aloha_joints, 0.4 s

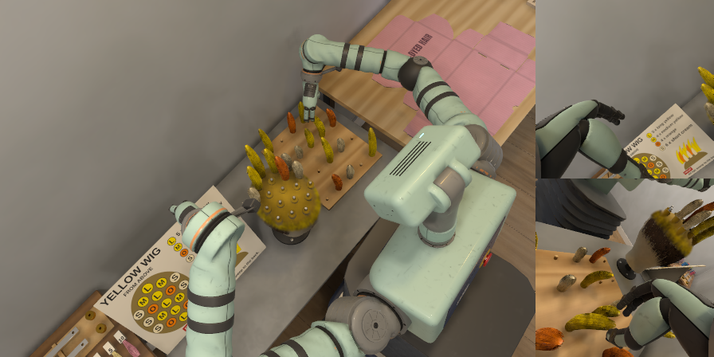R joints 66 54 -43 68 145 -112 -50, 548 -247 140, 0 0 -100, -36 93 0, 28, tips 12 19 105, 20 59 105, 5 60 105. L joints 131 92 -66 108 146 -124 92, 419 275 540, 0 0 -100, -100 0 0, 81, tips 13 10 103, 18 -89 104, 3 -90 105. Torso joints 190. Base. Camera 93 340 1302, 34 -26 -91, -78 -61 -12
[2.292, 1.608, -1.145, 1.892, 2.553, -2.168, 1.607, 1.00, 0.013, 0.010, 0.103, 0.018, -0.089, 0.104, 0.003, -0.090, 0.105, 1.151, 0.937, -0.758, 1.194, 2.532, -1.960, -0.869, 0.35, 0.012, 0.019, 0.105, 0.020, 0.059, 0.105, 0.005, 0.060, 0.105, 0.190, 0.000, 0.000, 0.000]

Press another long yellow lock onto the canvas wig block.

[2.292, 1.608, -1.145, 1.892, 2.553, -2.168, 1.607, 1.00, 0.013, 0.010, 0.103, 0.018, -0.089, 0.104, 0.003, -0.090, 0.105, 1.030, 0.945, -0.723, 1.255, 2.422, -1.835, -0.914, 0.23, 0.013, 0.028, 0.103, 0.020, 0.057, 0.105, 0.005, 0.056, 0.104, 0.190, 0.000, 0.000, 0.000]
